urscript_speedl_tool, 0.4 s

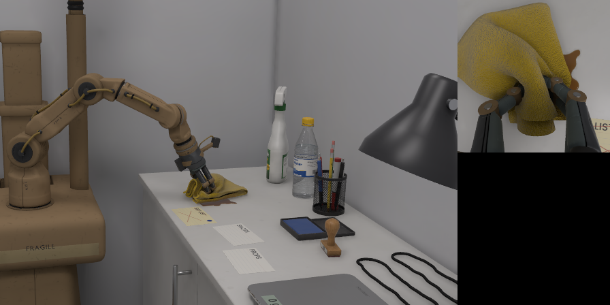R -44 537 1756, 39 89 23, 50 0 -87, 12, tips 0 -13 120, 10 12 122, -10 15 121. Camera 1414, 1 24 97, 100 -3 0

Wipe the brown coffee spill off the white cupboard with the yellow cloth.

speedl(in_tool([-0.001, 0.108, 0.000, -0.04, 0.02, 0.08]), a=5)
rq_move(255)
set_thumb([0.000, 0.000, 0.000])
set_index([0.000, 0.000, 0.000])
set_middle([0.000, 0.000, 0.000])
